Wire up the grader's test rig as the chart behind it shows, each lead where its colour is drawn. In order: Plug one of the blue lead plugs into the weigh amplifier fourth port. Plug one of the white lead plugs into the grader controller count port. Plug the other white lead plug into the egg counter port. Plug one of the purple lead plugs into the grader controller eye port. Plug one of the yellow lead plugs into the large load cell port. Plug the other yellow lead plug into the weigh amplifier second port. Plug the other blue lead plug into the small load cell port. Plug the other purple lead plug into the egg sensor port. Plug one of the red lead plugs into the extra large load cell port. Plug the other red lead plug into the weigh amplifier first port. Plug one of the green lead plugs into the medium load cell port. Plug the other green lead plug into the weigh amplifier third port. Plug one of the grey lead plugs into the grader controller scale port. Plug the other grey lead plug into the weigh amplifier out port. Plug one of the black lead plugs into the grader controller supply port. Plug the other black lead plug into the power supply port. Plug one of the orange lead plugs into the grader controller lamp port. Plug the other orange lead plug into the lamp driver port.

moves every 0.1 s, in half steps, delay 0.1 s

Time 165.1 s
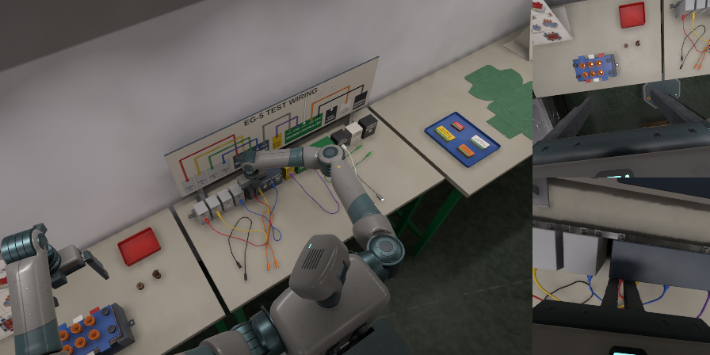C555 R472868480500600500586500552011e553780462 L364746331500600500585500553128e399703257

hold
hold
hold
hold
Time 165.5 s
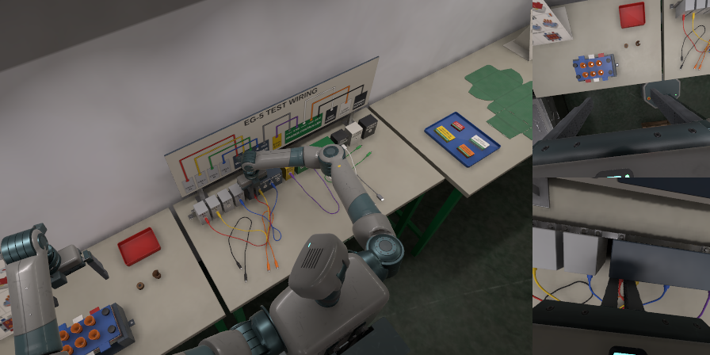C555 R472868480500600501586500552011e553780462 L364746331500600500585500553128e399703257

R504498498500500500500
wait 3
R504498498500500500511
hold
hold
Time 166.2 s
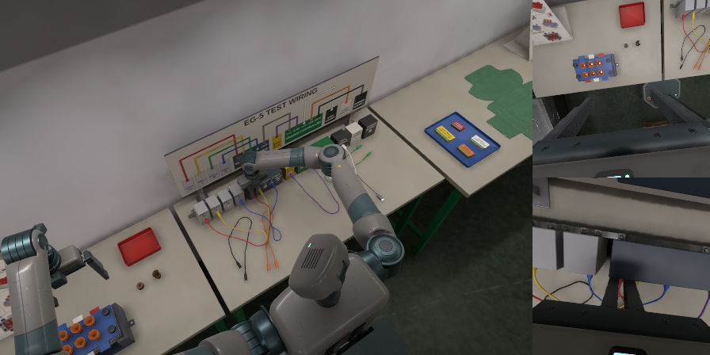C555 R472868480500600501585500552022e554780462 L364746331500600500585500553128e399703257

hold
hold
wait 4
R502498498498500500500
hold
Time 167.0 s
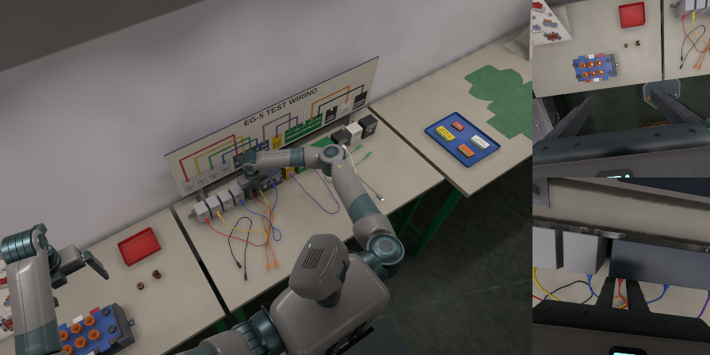C555 R472868480500600501585500552022e553780462 L364746331500600500585500553128e399703257

hold
hold
R506474492
R516454482
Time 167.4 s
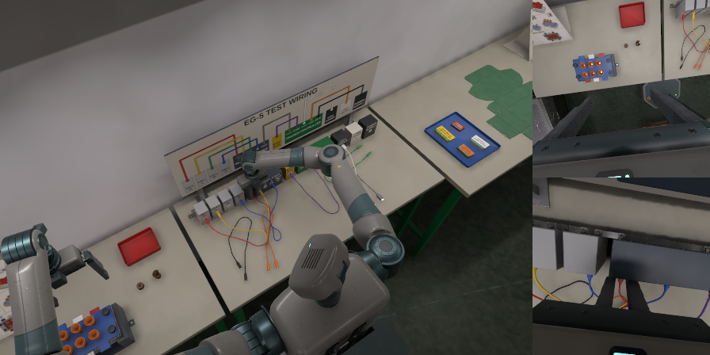C555 R472868480500600500585500552022e553780462 L364746331500600500585500553128e399703257

R543442463502504500500
R573450452500508500503
R603464474500516500500e600476518
R622476513498524500500e612480515
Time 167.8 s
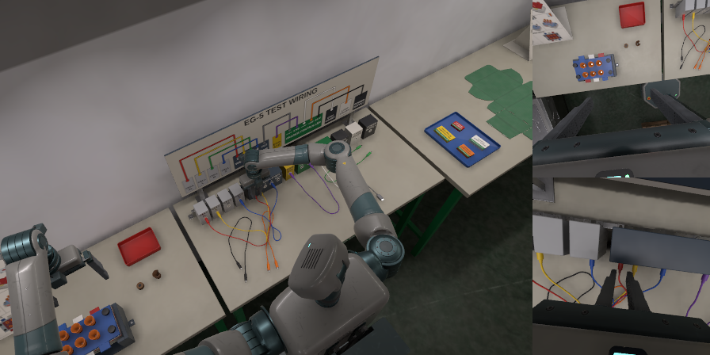C555 R479860474500600501587500550025e565775465 L364746331500600500585500553128e399703257

R631486545498532500500e616488509
R633492561498534500504e612488505
R633494565498534498500
R632494567500534498500
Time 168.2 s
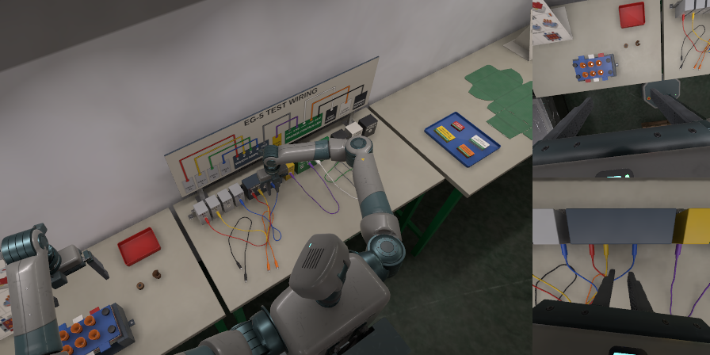C555 R499858481500600500594500534029e584773466 L364746331500600500585500553128e399703257

R632490567500534500500
R632492567500534500504
R632494567500534500500e594494482
R630494567500534498500e586492480
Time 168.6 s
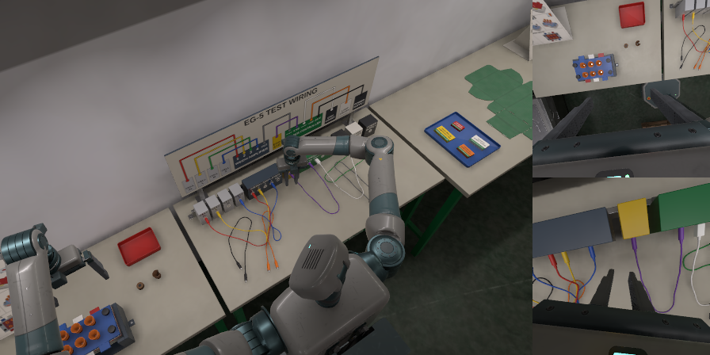C555 R521857492500600500599500516033e602772463 L364746331500600500585500553128e399703257

R630494567500534498500e576492480
R630494567500534500504e575496478
R630492567500534500500e569496478
R632492567500534500500e560496479
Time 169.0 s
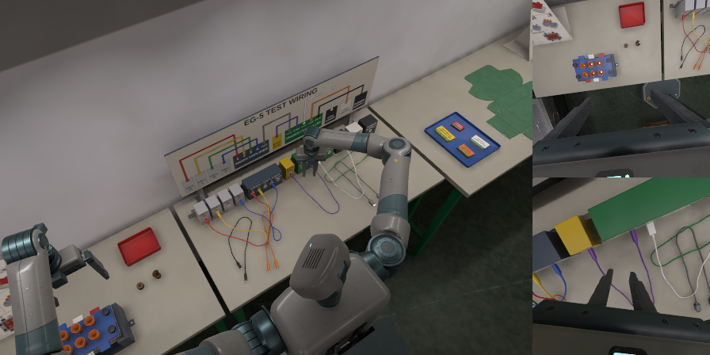C555 R542856503500600500600500496037e615771459 L364746331500600500585500553128e399703257

R630492567500534500500
R630492567502534498505
R630492567502536498500
R630492567502534498500
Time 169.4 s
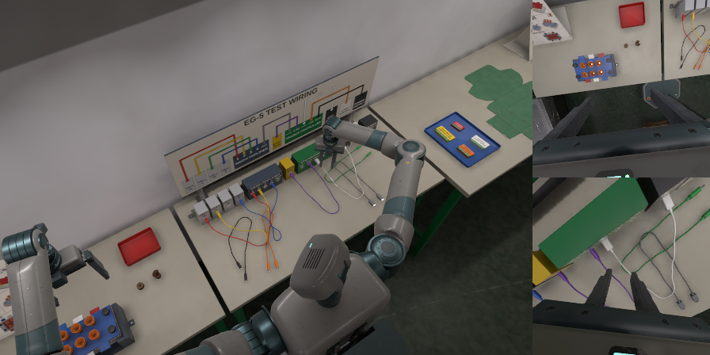C555 R563855514500600500597500477042e624771456 L364746331500600500585500553128e399703257

R629492565500534500500e524500489
R621494561500532500503e516498490
R601494552502526500500e506498498
R577494540502520498500
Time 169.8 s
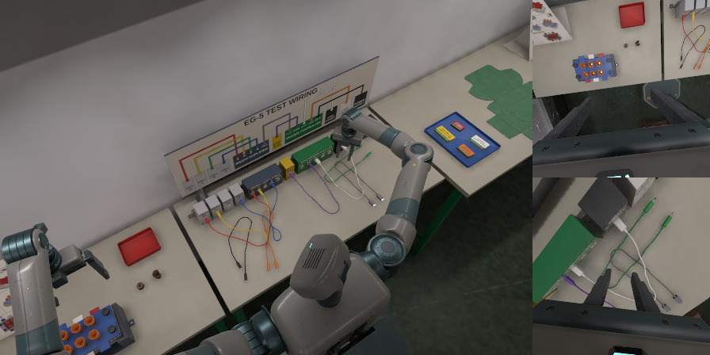C555 R584854525500600499591500458045e628771454 L364746331500600500585500553128e399703257

R547496523502512498500
hold
hold
hold
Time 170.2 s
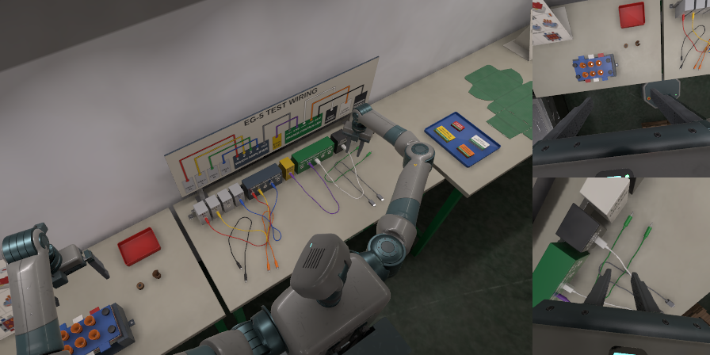C555 R592854529500600500588500452045e629771454 L364746331500600500585500553128e399703257

hold
hold
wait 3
R498496498 B500496500
B500484500
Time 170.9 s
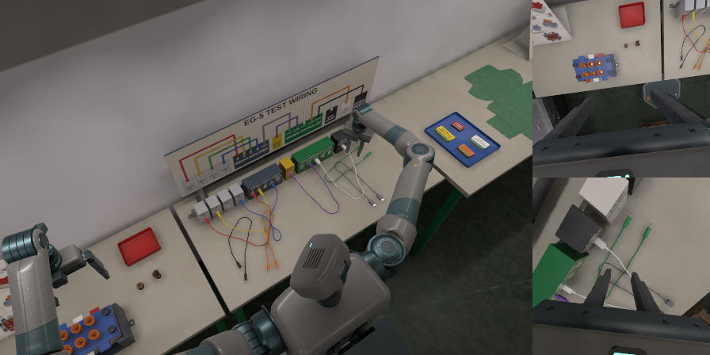C555 R592854529500600500588500452045e629771454 L364746331500600500585500553128e400703257

B500468500
B500454501
B500448500
R510506502 B500448500
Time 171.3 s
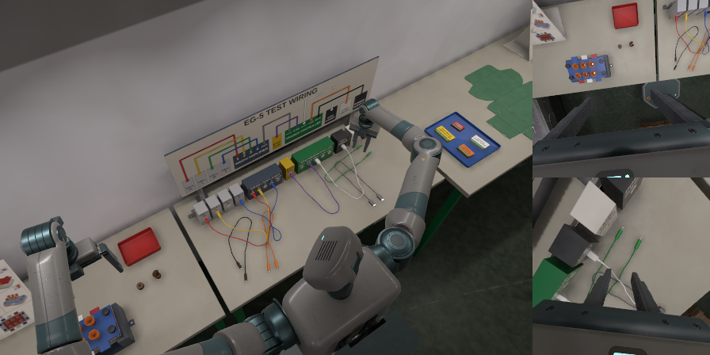C555 R606854538500600500588500452045e643771463 L379746340500600500585500553128e414702266

B500457500
B500471500
B500488500
hold
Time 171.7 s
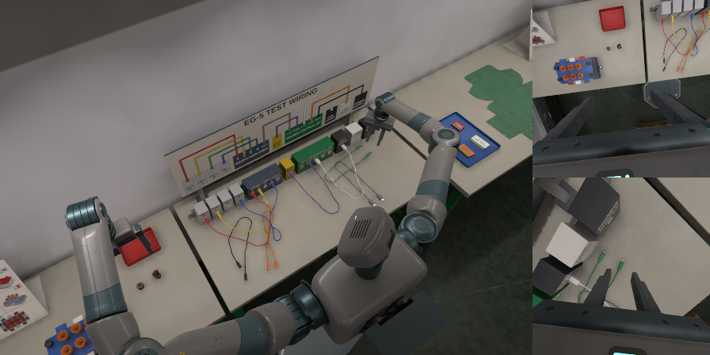C555 R619855546500600500588500452045e655771470 L392746348500600499585501553128e426703273

hold
hold
hold
hold
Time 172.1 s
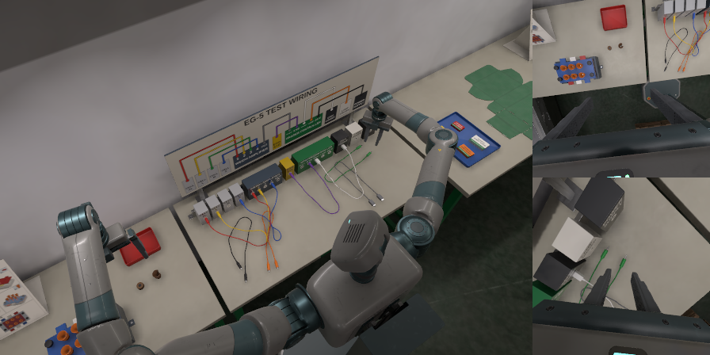C555 R616853545501600500588500452045e654771470 L389747346500600500585500553128e425703273

hold
hold
hold
hold
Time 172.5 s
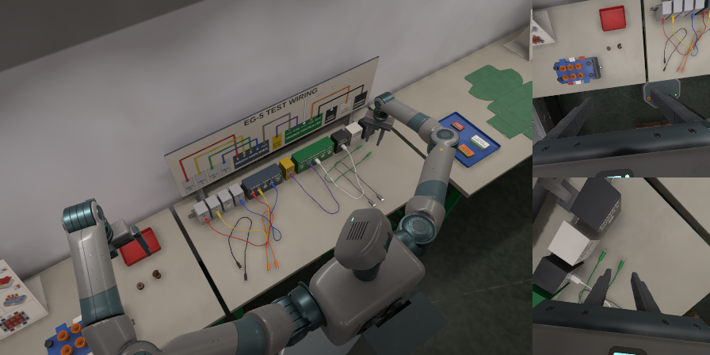C555 R618854545500600500588500452045e655771470 L390746347500600500585500553128e425703273

hold
hold
hold
R500514496500510500500
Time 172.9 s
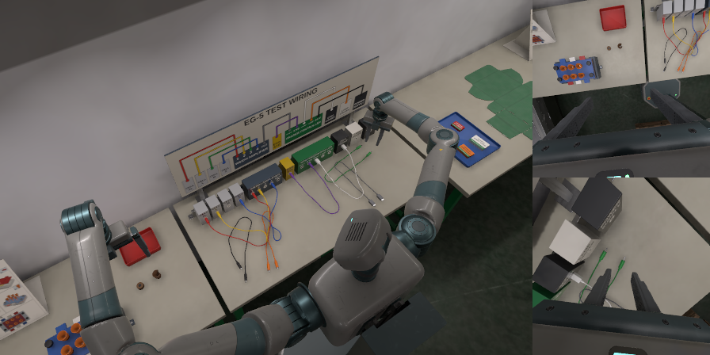C555 R617854545500600500588500452045e655771470 L390746347500600500585500553128e425703273

R496530492500520500500
R492550488500530500500
R492560486500536500500
R492558486500534500500
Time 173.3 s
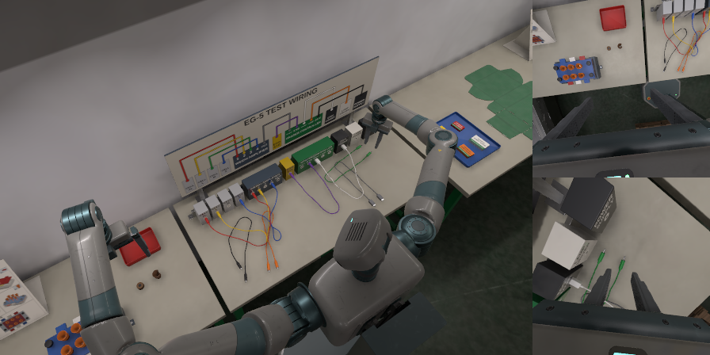C555 R616861544500600500580500440045e654774470 L390746347500600500585500553128e425703273

R494548488500530500500
R496530492
hold
hold
